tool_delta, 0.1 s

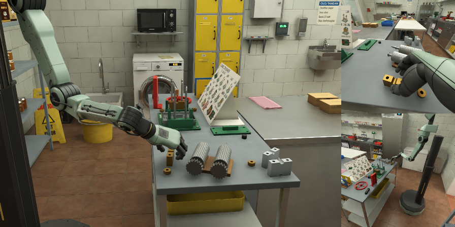R -3 548 1114, 6 83 55, 99 0 -10, 44, tips 19 25 149, 27 88 150, 5 88 150, -16 89 146. Base. Camera 1460, 0 33 94, 100 0 0

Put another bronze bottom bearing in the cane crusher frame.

R491500519500500500492t500504500i500495500m500495500r500495500 B500500500
